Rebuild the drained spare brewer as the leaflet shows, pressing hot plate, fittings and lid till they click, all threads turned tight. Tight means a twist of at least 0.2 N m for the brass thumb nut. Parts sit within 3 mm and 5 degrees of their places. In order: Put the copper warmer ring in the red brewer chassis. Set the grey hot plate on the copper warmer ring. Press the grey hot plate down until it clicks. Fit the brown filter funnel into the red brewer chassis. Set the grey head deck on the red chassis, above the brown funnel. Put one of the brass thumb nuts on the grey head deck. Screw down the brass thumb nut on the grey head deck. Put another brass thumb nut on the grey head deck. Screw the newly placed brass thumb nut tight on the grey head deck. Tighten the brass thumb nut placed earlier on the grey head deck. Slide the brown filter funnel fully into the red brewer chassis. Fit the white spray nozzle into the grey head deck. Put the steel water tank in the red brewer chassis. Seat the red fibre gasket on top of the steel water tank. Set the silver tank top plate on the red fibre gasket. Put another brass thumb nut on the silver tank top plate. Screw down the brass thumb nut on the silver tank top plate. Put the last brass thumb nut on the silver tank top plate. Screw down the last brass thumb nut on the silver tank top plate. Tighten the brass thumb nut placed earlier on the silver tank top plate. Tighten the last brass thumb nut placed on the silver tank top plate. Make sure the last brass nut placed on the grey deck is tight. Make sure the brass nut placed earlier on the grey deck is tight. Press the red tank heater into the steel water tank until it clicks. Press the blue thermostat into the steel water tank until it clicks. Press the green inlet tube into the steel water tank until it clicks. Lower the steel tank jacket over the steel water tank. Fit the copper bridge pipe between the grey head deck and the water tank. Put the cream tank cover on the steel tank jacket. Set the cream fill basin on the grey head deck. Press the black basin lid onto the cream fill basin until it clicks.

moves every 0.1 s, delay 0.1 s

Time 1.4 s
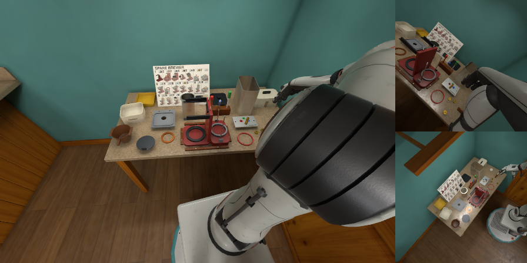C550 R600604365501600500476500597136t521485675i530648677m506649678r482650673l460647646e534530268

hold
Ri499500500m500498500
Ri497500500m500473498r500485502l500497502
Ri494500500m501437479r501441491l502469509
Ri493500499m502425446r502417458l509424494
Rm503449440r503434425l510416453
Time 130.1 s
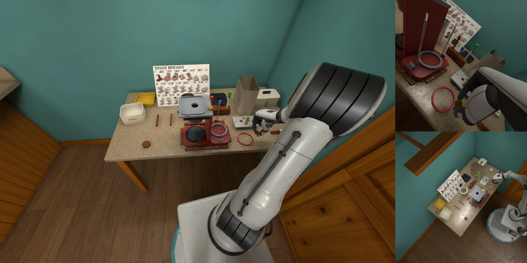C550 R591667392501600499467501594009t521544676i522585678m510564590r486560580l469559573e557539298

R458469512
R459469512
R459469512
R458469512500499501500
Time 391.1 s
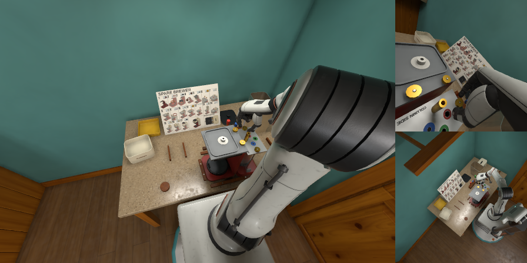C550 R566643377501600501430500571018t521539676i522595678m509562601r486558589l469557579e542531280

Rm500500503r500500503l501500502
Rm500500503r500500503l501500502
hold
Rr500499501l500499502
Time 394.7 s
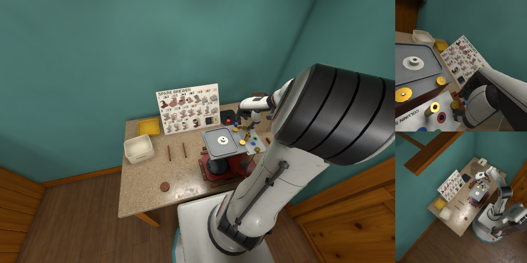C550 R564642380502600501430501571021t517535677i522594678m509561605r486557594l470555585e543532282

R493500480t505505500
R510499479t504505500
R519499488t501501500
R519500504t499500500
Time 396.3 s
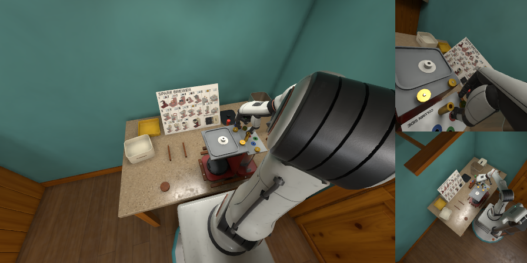C550 R564642372502600502430500571016t523540677i522594678m509561605r486557594l470555585e539530276

R518500515
R521500519
R513501515i499495499
R499500508i500494499
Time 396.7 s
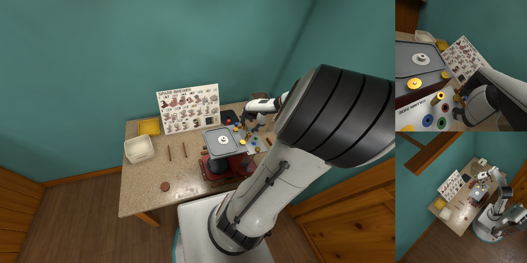C550 R572642377501600501430500571019t521539677i521597679m509562605r486557594l470555585e544532281

R489499501i500498499
R486499495
R489500494i500501500
hold
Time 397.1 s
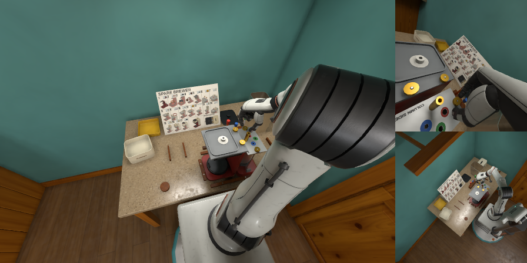C550 R567642378502600501430501571017t521539677i522593678m509561605r486557594l470555585e543531281

hold
R504499503500500501500
R506499507
R503500512
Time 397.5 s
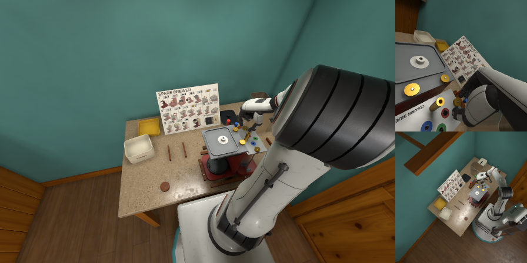C550 R568642378501600501430500571018t521539677i522594678m509562605r486557594l470555585e543531281

R496500514
R489499503
R485499490
R482499483
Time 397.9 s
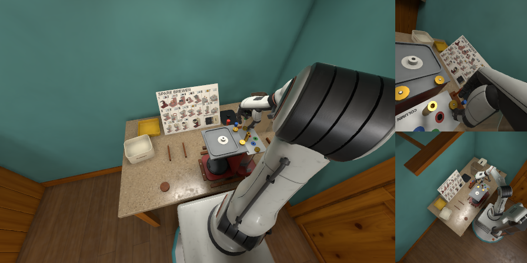C550 R566642381502600501430501571020t518536677i522594678m509562605r486557594l470555585e544532283

R483500481500501501500t505504499
R497500479t506507499
R513500480
R520500493t500501500
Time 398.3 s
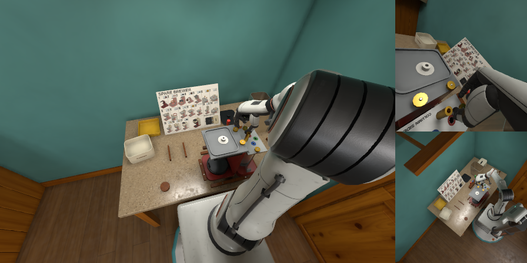C550 R563642373501600501430500572017t522540676i522594678m509562605r486557594l470555585e540531277

R519500508t499499500
R518500516
R518500518i499498500
R503500519i499495499
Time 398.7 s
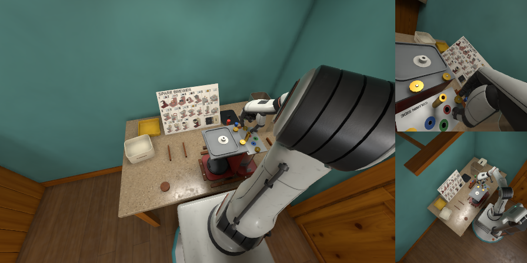C550 R570642377500600501430500572019t522539676i522598679m509562605r486557594l470555585e543531280

R486500518
R479499506i500499500
R481499491
R482499483
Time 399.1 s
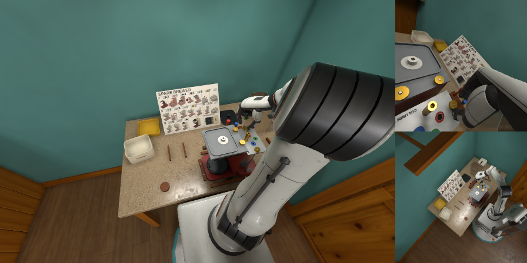C550 R566642381501600500430501572020t519537676i521594678m509561605r486557594l470555585e544532284

R483500481t505503500
R496501479t505506500
R513500480
R520499493t500501500
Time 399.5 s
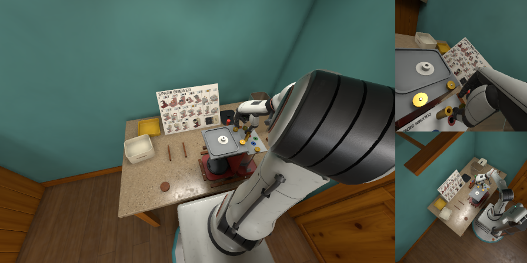C550 R563642373501600501430500572017t522539677i522594678m509561605r486557594l470555585e540531277

R519499508t499499500
R518500516
R518501518
R503501519
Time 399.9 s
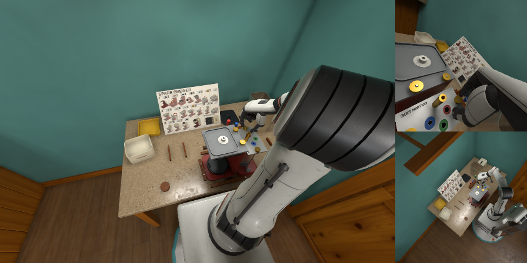C550 R570642377500600501430500572019t522539677i521597679m509562605r486557594l470555585e543531280

R486500518i500497499
R479499505
R480499491i499500500
R482499483
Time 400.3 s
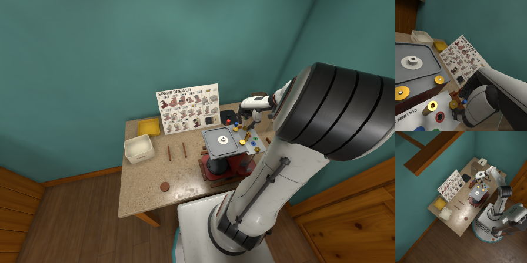C550 R566642381501600500430501572019t518537677i522593678m509561605r486557594l470555585e544532284

R483500481t505504500
R497500480t505506499
R513499481
R520499493t501500500
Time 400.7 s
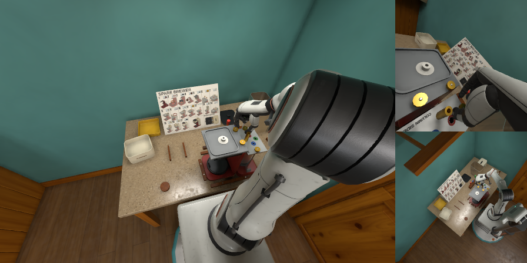C550 R563642373501600501430500572017t522540676i521594678m509561605r486557594l470555585e540531277

R519500507t499499501
R518500516t499499500
R517500518i500497499
R503501519
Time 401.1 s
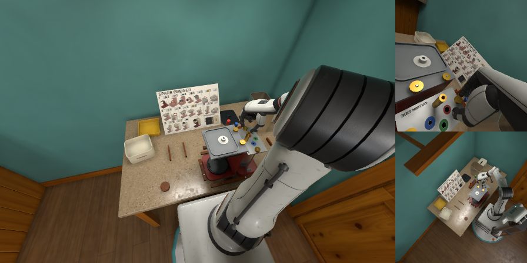C550 R570642377500600501430500572019t521539677i521597679m509562605r486557594l470555585e543531280

R486500518
R479499506
R481499491
R482499483
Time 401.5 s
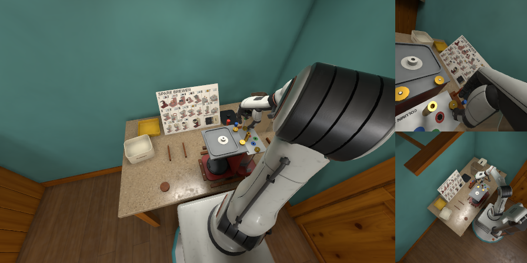C550 R566642381501600500430501572019t518537676i521594678m509561605r486557594l470555585e544532284

R483500481t505503500
R497501479t506505500
R513500480
R520499493t500501500
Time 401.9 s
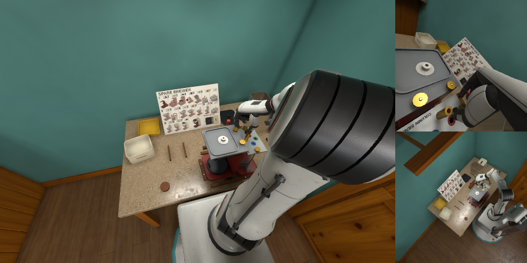C550 R563642373501600501430500572018t522539677i521594678m509561605r486557594l470555585e540531277

R519499508t499500500
R518500516
R518501517
R509502512
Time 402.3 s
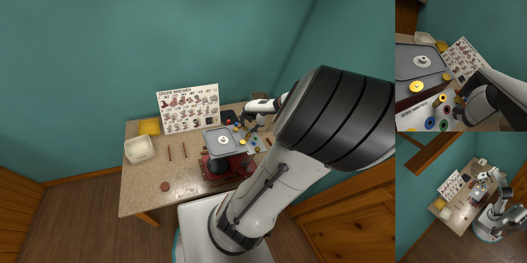C550 R570642377500600501430500572019t522539677i521597678m509562605r486557594l470555585e543531280

R496500506
R487499499
R486499494
R491499494
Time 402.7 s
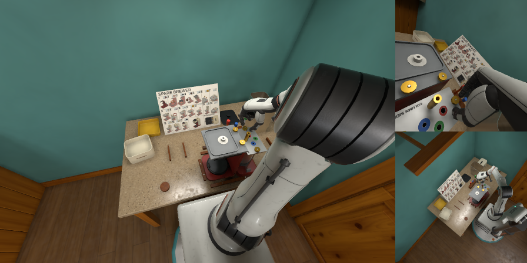C550 R568642378501600500430500572017t522539677i522594678m509561605r486557594l470555585e544532283

hold
hold
hold
R503500503
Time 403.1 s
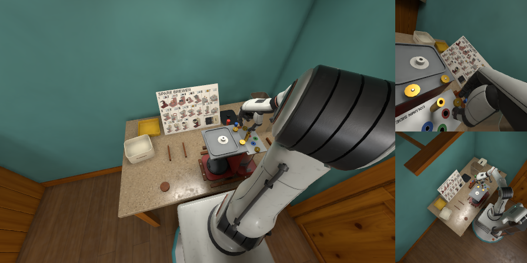C550 R567642378501600501430500572017t522539677i522594678m509561605r486557594l470555585e543531281

R505500507
R502500512
R495500513
R489500503
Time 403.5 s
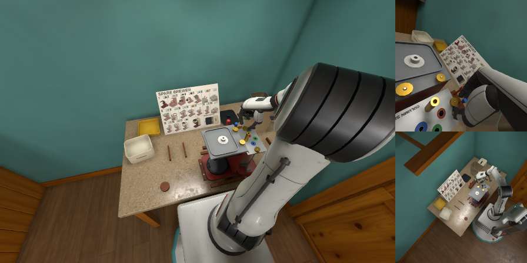C550 R568642381501600500430500572017t522539677i522594678m509561605r486557594l470555585e544532283

R485499490501499499500
R482499483
R483500481
R497501480t506506499
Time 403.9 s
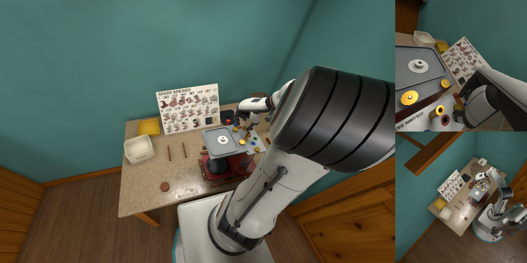C550 R563642379502600501430501571023t517534677i522594678m509561605r486557594l470555585e541531280

R513500480
R520499492t500501500
R519499507t499499500
R518500516
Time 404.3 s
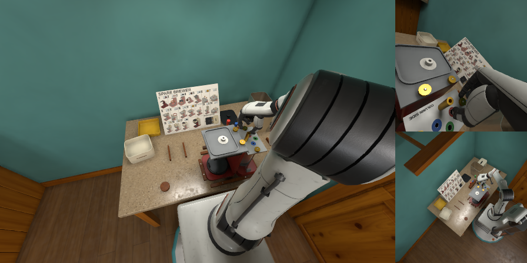C550 R567642373501600502430499571017t522540676i522595678m509561605r486557594l470555585e540531277

R517501518
R503501519
R486500518i500497500
R479499506i500499500
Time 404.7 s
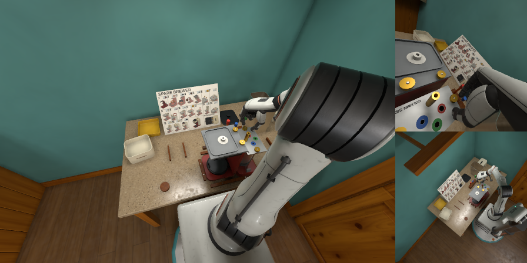C550 R570643381501600501430500571018t522539676i522594678m509561605r486557594l470555585e545532284

R481499491
R482499483
R484500482t504503500
R497501480t505505500
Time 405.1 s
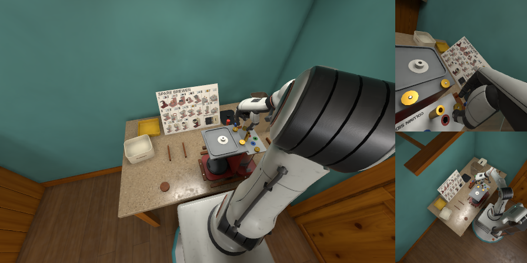C550 R562642378502600501430501571021t519535677i522594678m509561605r486557594l470555585e541531280

R513500480t502503500
R520499492t500501500
R518499508t499500500
R518500517
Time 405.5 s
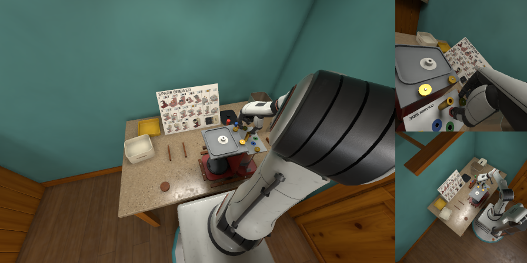C550 R567642373501600502430499571017t522539677i522594678m509561605r486557594l470555585e540531277

R518501518i499499500
R503501519i499497500
R486500518
R479499506i500499500
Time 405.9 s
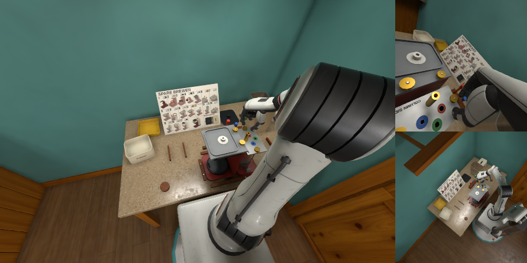C550 R570642381501600501430500571018t522539677i521595678m509561605r486557594l470555585e545532284

R481499491
R482499483t501500500
R483501481t505503500
R497501480
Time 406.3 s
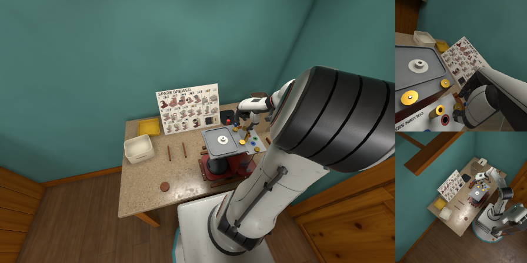C550 R562642378502600501430501571022t519535677i521594678m509561605r486557594l470555585e541531280

R513500480
R520499493
R518499508
R518500516t499500500
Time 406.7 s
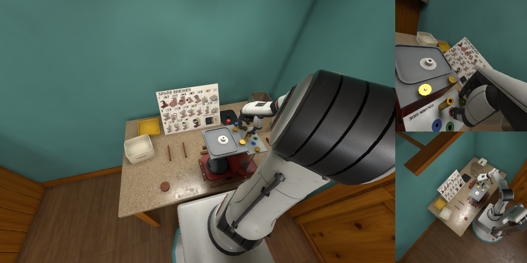C550 R567642373501600502430500571018t522539677i522595678m509561605r486557594l470555585e540531277

R517500518
R503501519
R486500518i500497499
R479499505
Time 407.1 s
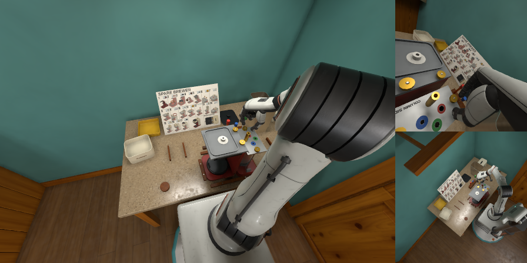C550 R570643381501600501430500571018t521539677i522594678m509561605r486557594l470555585e545532284

R481499491i499500500
R482499484
R484500482t506503500
R497500480t506506499
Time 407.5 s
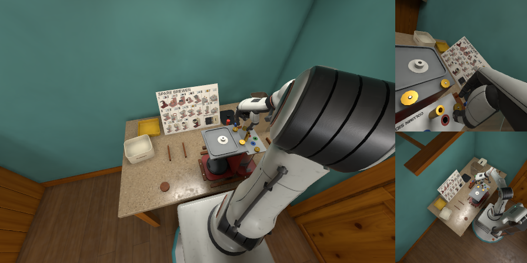C550 R562642378502600501430501571022t518535677i521595678m509561605r486557594l470555585e541531280

R512500480i500499500
R520500492t500501500
R519500508t499499500
R518500516
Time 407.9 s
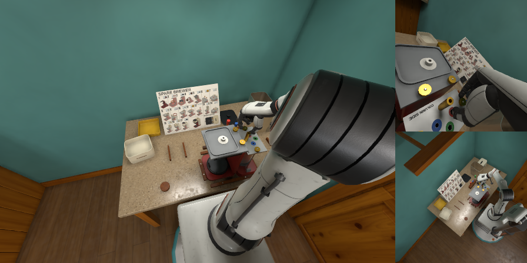C550 R567642373501600502430500571017t522540676i521595678m509561605r486557594l470555585e540531277

R518500517
R508500512i500496499
R496500507i500497499
R488499499
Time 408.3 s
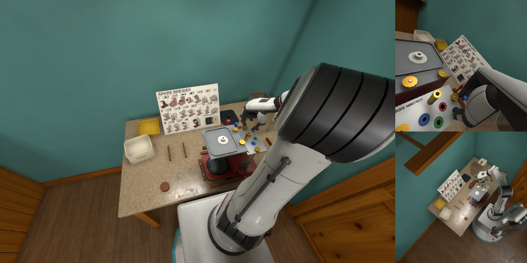C550 R571642379501600501430500571018t522539676i521594678m509561605r486557594l470555585e545532283

R486499494
R491499494i500501500
hold
hold
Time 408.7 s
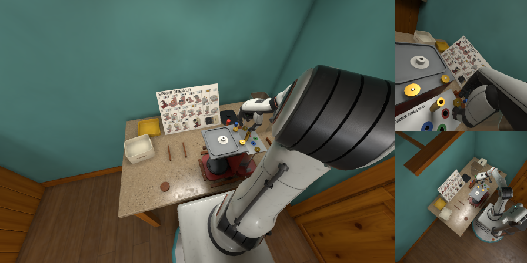C550 R567642378502600501430500571017t522539676i522594678m509561605r486557594l470555585e543531281

hold
R503499502
R505499506500501501500
R501500511
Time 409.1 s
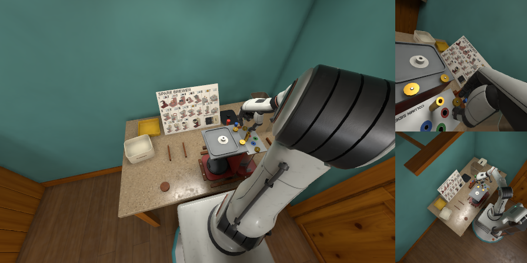C550 R568642378501600501430500571018t522539676i522594678m509562605r486557594l470555585e543531281

R495500513
R489499503
R485499490
R482500483
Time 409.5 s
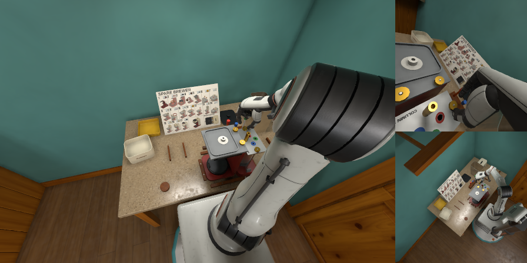C550 R566642382501600501430500572019t520538676i522594678m509562605r486557594l470555585e544532283

R483501481500500500500t505503500
R497501480t506505500
R513500480
R520499492t500501500
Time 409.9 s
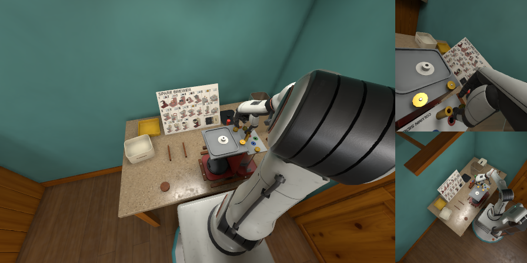C550 R563642373502600501430500572017t522539677i522594678m509562605r486557594l470555585e540531276

R518499507t499499500
R518500516
R517501518i499499500
R503501519
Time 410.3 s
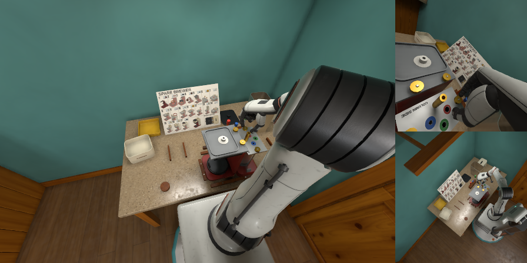C550 R570642377501600501430500571019t522539677i522596678m509562605r486557594l470555585e543531280

R485500518
R478499506
R481499491
R482499483
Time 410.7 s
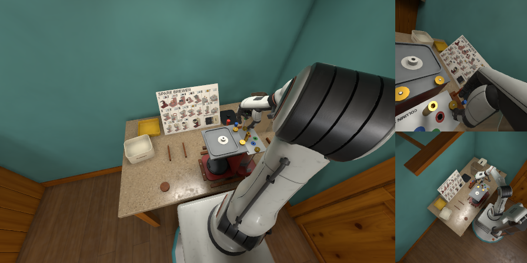C550 R566642381502600500430501571020t518537677i521595678m509561605r486557594l470555585e544532283

R483500481t505503500
R496501479t506505500
R513500480
R520500493t501500500
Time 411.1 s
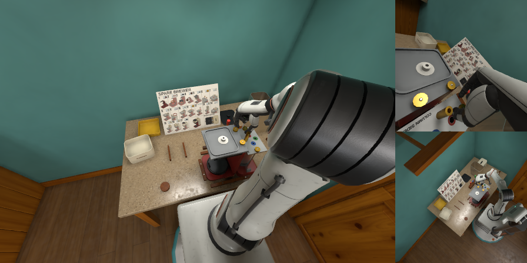C550 R563642373502600501430500572017t522539677i521595678m509561605r486557594l470555585e540531276

R519500508t499499500
R518500516
R518500516
R509501512
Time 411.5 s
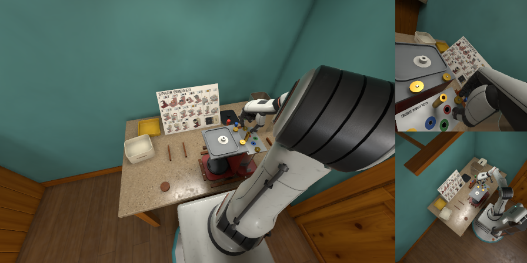C550 R570642377501600501430500571019t522539677i521596678m509562605r486557594l470555585e543531280

R495500506i500497500
R487499499i500499500
R486499494
R491499495
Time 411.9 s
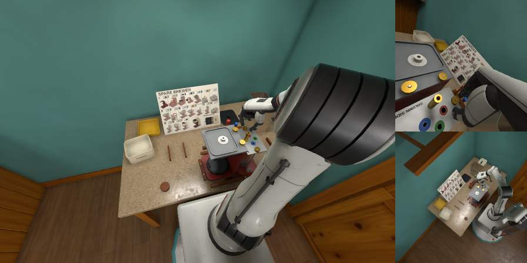C550 R568642378501600501430500572018t522539677i521594678m509561605r486557594l470555585e544532282

hold
hold
R500495499
R500490499
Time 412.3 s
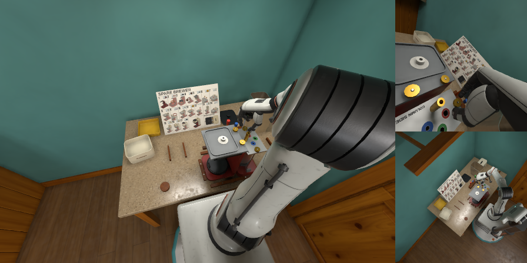C550 R567642378501600501430500572018t522539677i521594678m509561605r486557594l470555585e542531281

R500480499
R500474499
R500475500
R499481500
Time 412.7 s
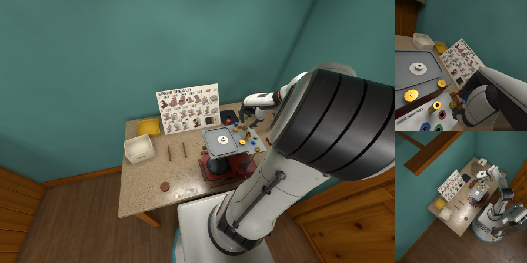C550 R567633377501600501430500572018t522539677i521594678m509561605r486557594l470555585e540531278

R499490500
hold
hold
R500500499
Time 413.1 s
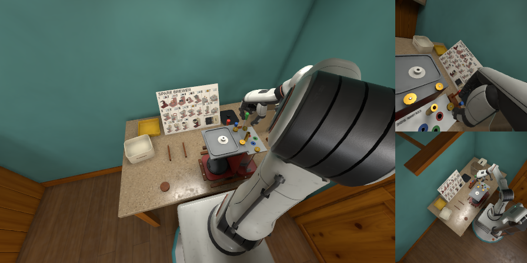C550 R567630378501600501430500572018t522539677i521594678m509561605r486557594l470555585e539531276

hold
B495498500
B486493500
B475488500
B466484501
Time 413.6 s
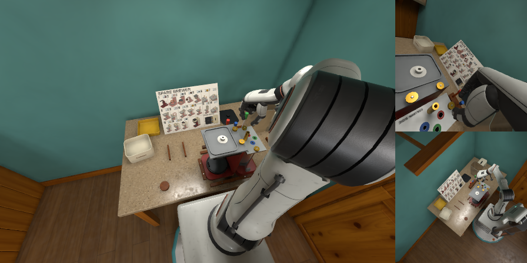C550 R567630377501600501430501572018t522539677i521594678m509561605r486557594l470555585e540531275

B457480501
B450476501
B445474501
B442472501
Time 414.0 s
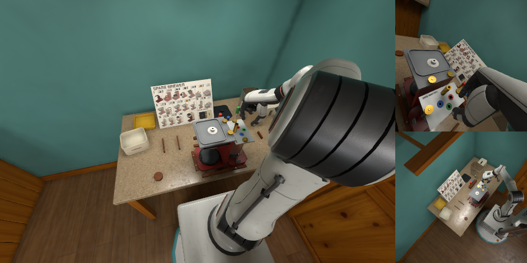C550 R567630377501600501430501572018t522539677i521594678m509561605r486557594l470555585e540531276

B440472501
B441472501
B442472501
B446474501
